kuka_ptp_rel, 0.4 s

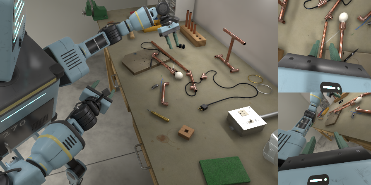R joints 118 0 -92 101 -33 16 151, 291 271 163, -41 90 -18, 83 27 -49, 62. L joints -30 81 89 54 91 -95 -74, 318 809 120, 46 -7 -88, -46 -87 -18, 34. Torso joints 384. Camera 824 -194 727, -46 60 -65, 81 59 -3

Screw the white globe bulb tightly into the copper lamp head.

END
